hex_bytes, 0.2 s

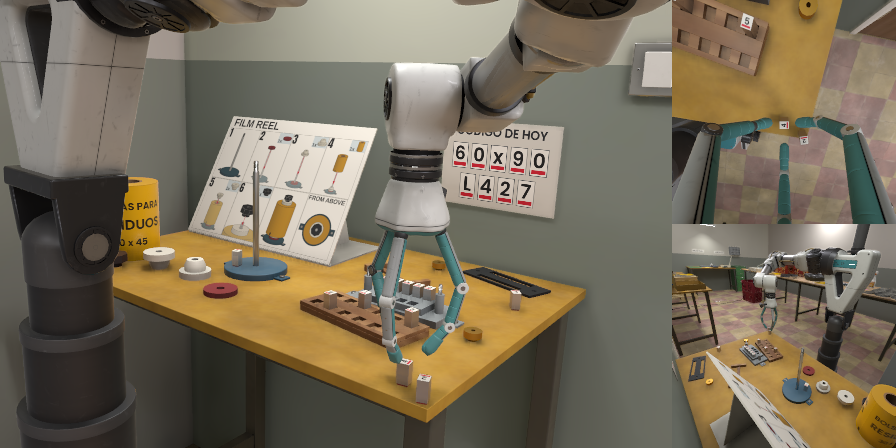R 93 310 704, 0 100 0, 53 0 -85, 41, tips 0 -27 200, 23 13 200, -23 14 200. Base. Camera 1162, 1 23 97, 100 -3 0

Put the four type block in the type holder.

802801821800800800C7B8008278007DE7EC7FF8217ED800800800800
